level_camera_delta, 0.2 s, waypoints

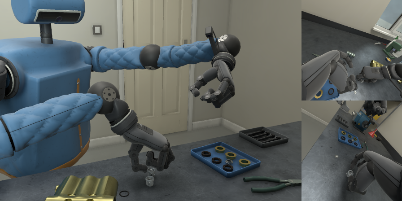R 5 350 608, 2 100 0, 100 -2 0, 10, tips 16 27 108, 25 63 109, 6 44 65, -13 42 58. L 121 189 687, -77 58 -28, -47 -20 86, 11, tips 17 -27 107, 26 -65 109, 6 -43 75, -13 -40 67. Camera 365, 0 27 96, 100 0 0

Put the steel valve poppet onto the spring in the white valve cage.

R500499500500500500499t500502500i500501500m500501507r500498507 L500501500500500499501t500501500i500500500m500499499r500500499
